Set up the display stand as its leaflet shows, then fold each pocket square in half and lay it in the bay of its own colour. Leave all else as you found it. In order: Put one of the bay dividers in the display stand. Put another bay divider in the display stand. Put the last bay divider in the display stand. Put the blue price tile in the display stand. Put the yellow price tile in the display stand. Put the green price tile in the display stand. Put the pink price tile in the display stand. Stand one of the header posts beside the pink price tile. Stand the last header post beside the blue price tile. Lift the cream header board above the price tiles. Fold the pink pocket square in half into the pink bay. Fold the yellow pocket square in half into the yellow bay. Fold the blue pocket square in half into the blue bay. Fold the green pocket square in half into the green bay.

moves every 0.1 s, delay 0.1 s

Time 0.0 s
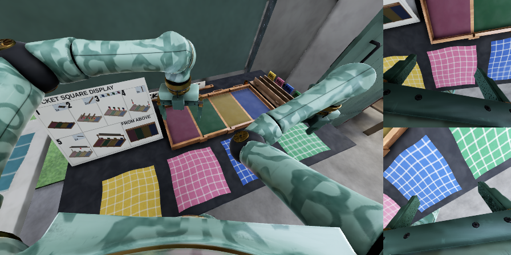C553 R596604321499600500600501496110e537578291 L490590327500600500600500497110e421533309 E503553

hold
E491497
E469491
E437482
E404472
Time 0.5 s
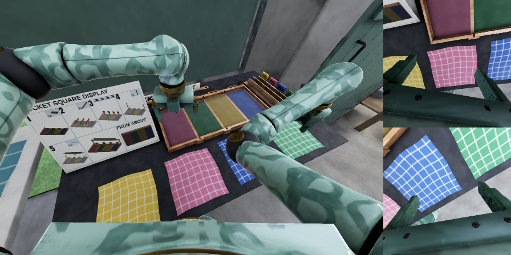C552 R589604327499600500600501503110e533578293 L483590325500600500600500504110e415534303 E498552

E378464
E362459
E359459
E369462
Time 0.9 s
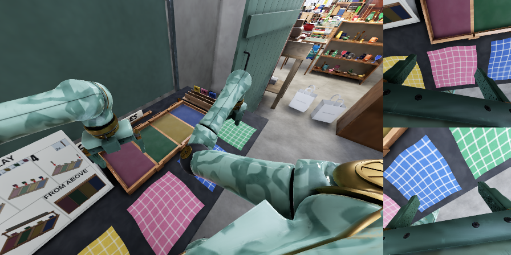C543 R529607357499600500585501552110e497581299 L438593302500600500585500553110e391537249 E468543

E391468
E422477
hold
hold
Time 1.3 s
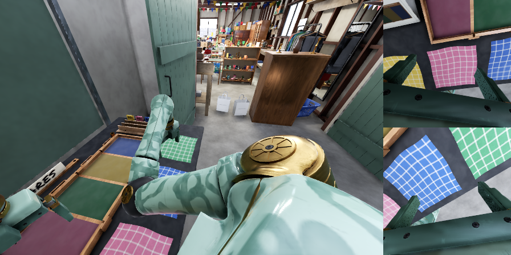C536 R470610356499600499553501585110e467584290 L412596266500600500552500585110e393540197 E442536

hold
hold
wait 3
B500499501
B500496507
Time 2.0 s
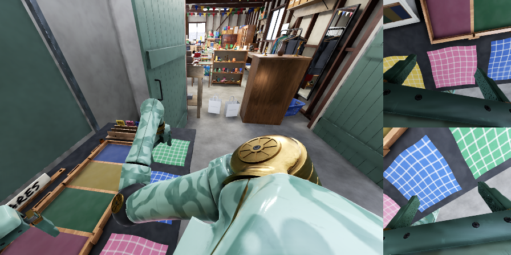C535 R465611354500600499550501587110e464585288 L411596263500600500549500587110e395540193 E440535

B499490516
R501500500 B498483526
B498477535
L502499500 B498472543
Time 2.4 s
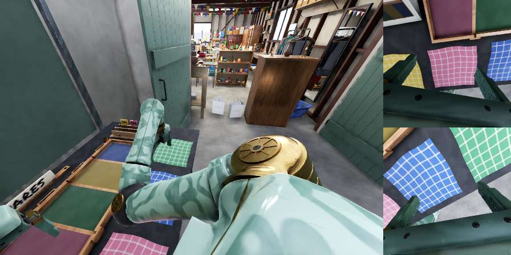C535 R465610354500600499550501587110e465585289 L411596263500600500549500587110e396540193 E440535

L501499500 B498468551
B497463558
B497459564
B498456569
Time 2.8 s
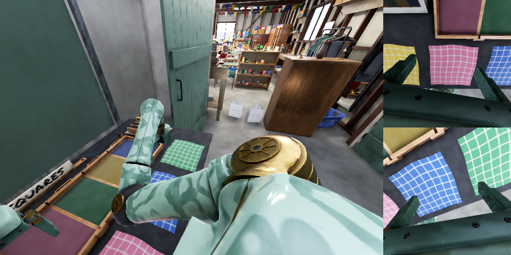C535 R465611354500600499550501587110e465585288 L411596263500600500549500587110e395540193 E440535

B498453574
B498451577
B498449579
B498449580
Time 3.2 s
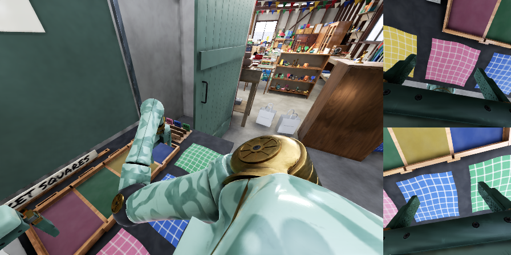C535 R465611354500600499550501587110e464585288 L411596263500600500549500587110e395540193 E440535

B497449580
B497450578
B498451577
B498453573
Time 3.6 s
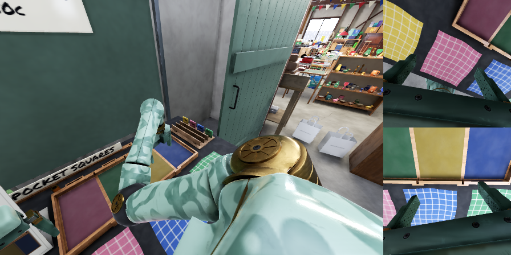C535 R465611354500600499550501587110e464585288 L411596263500600500549500587110e395540193 E440535

B498456568
B498461561
B497465555
B497470547
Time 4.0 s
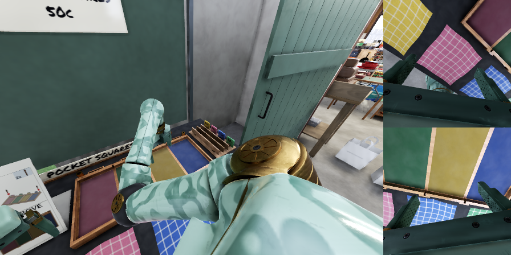C535 R465611354500600499550501587110e464585288 L411596263500600500549500587110e394540193 E440535

B498475540
B499480531
B499486522
B499492512
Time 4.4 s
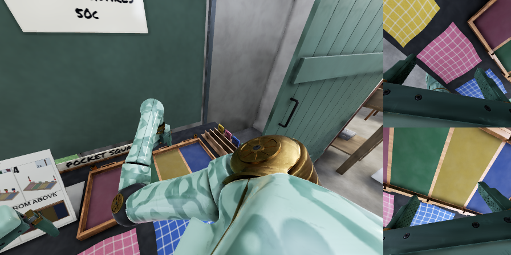C535 R465611354500600499550501587110e464585288 L411596263500600500549500587110e394540193 E440535

hold
hold
hold
hold
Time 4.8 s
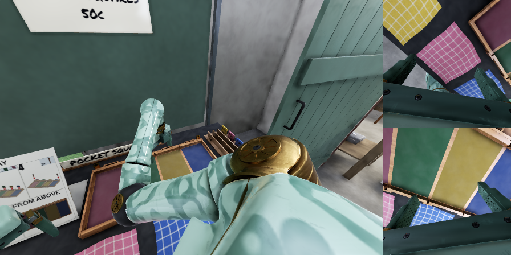C535 R465611354500600499550501587110e464585288 L411596263500600500549500587110e394540193 E440535

hold
E506503
E527514
E556529
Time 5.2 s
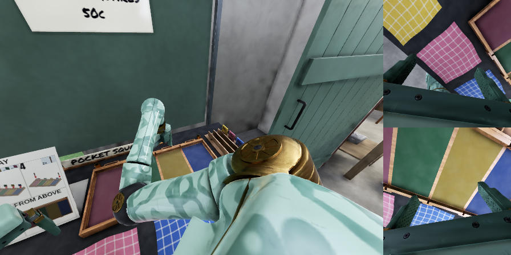C535 R467610355500600499551501586110e465584289 L411596264500600500550500587110e394540195 E441535

E580542
E587545
E570537
hold
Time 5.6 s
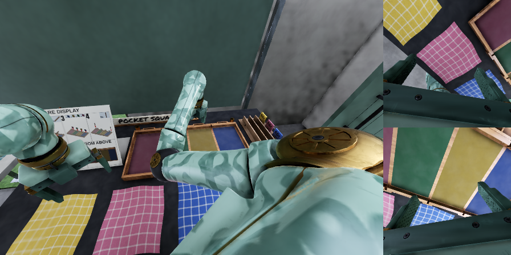C545 R509607360499600499576501565110e486581298 L427593292500600500575500566110e389536231 E459545

hold
hold
hold
hold
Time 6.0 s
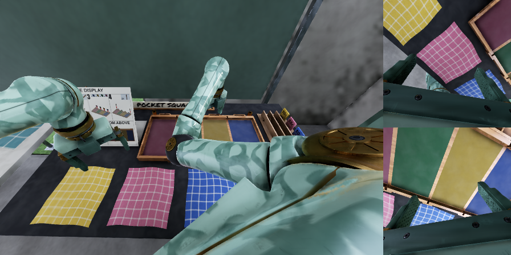C548 R521606359499600499582501558110e493580300 L434591299500600500581500558110e390535243 E465548

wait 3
R500499500
R501498501501500499500
R501497502502500497500
R501496503502500496500
R501495504503499495500
